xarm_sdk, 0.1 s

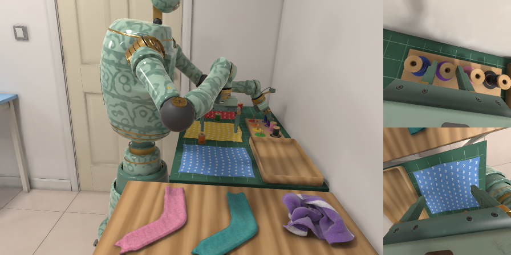R 341 -250 163, 1 0 -100, -100 0 -1, 110. L 646 214 51, 58 0 -82, 0 -100 0, 45. Base. Camera 270 -1186 521, -3 93 -36, 100 5 4
right.set_servo_cartesian([340.8, -250.2, 163.1, -179.7, 0.1, -89.8])
right.set_gripper_position(850)
left.set_servo_cartesian([646.3, 213.5, 51.2, -179.8, -35.1, 0.0])
left.set_gripper_position(346)
base.move(0.0, 0.0, 0.0)

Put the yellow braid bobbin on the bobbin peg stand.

right.set_servo_cartesian([340.6, -250.2, 163.2, -179.6, 0.1, -89.8])
left.set_servo_cartesian([638.5, 215.5, 77.7, -179.8, -35.1, 0.0])
base.move(-0.1, 0.0, 0.0)
